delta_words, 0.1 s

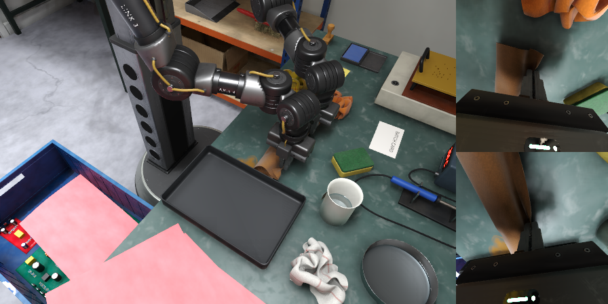R 157 718 514, 0 100 0, 82 0 -57, 2. L 249 717 643, 6 99 8, 82 0 -57, 2. Base. Camera 741, 0 79 61, 100 0 0

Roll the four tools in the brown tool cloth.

R right 0 tipaway 0 open 1 L right 0 tipaway 0 open 1 B500500500
